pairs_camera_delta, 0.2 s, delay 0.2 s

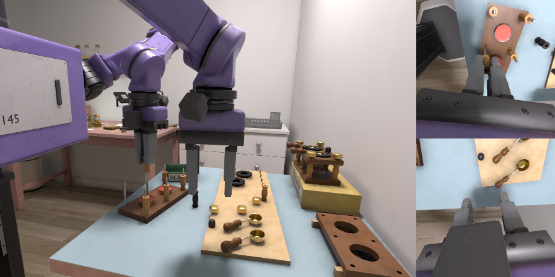R 4 76 366, -2 98 20, 100 4 -9, 45. L -146 47 536, -3 98 20, 89 12 -44, 12. Base. Camera 263, 2 -98 -20

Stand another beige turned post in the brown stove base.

R: position x=+0 y=+0 z=+0 | L: position x=-2 y=+57 z=+12 rotation rx=-0.3 ry=+0.1 rz=-0.2 grip=+13
